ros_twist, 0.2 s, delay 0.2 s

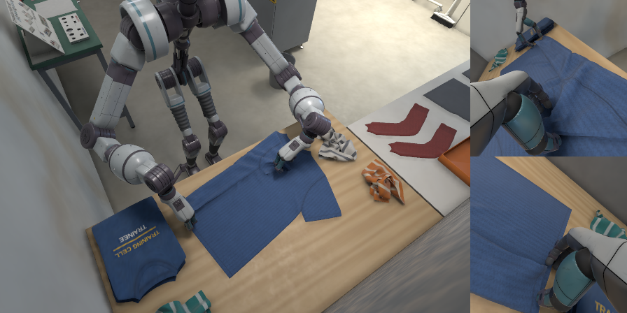R 631 -401 835, -20 -1 -98, 98 7 -20, 54, tips 22 20 153, 30 95 154, 6 95 154. L 677 107 839, 0 0 -100, -3 100 0, 56, tips 22 -19 153, 30 -96 154, 6 -95 154. Base. Camera 1143 -495 1971, -46 32 -83, 57 82 0

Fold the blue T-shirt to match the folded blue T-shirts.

right_twist: {linear: {x: 0.013, y: -0.002, z: 0.005}, angular: {x: 0.01, y: -0.12, z: 0.00}}
right_gripper: {position: 0.056}
right_thumb: {thumb_x: 0.000, thumb_y: 0.000, thumb_z: 0.000}
right_index: {index_x: 0.000, index_y: 0.000, index_z: 0.000}
right_middle: {middle_x: 0.000, middle_y: 0.000, middle_z: 0.000}
left_twist: {linear: {x: 0.007, y: 0.001, z: 0.010}, angular: {x: 0.00, y: 0.00, z: 0.00}}
left_gripper: {position: 0.055}
left_thumb: {thumb_x: 0.000, thumb_y: 0.000, thumb_z: 0.000}
left_index: {index_x: 0.000, index_y: 0.000, index_z: 0.000}
left_middle: {middle_x: 0.000, middle_y: 0.000, middle_z: 0.000}
cmd_vel: {linear: {x: 0.000, y: 0.000}, angular: {z: 0.00}}
